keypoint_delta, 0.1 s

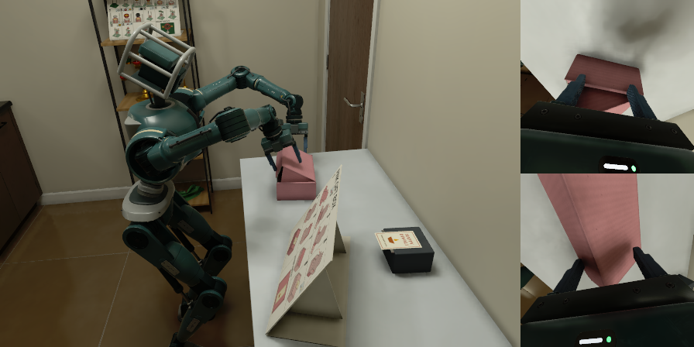R 65 701 1318, 35 94 -2, 93 -35 -7, 89. L 107 743 1493, -2 91 -41, 100 0 -5, 75. Base. Camera 826, -2 49 87, 100 5 0

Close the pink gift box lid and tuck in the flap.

R504497500504498500495500501 L500504499500501502500502502 B500500500
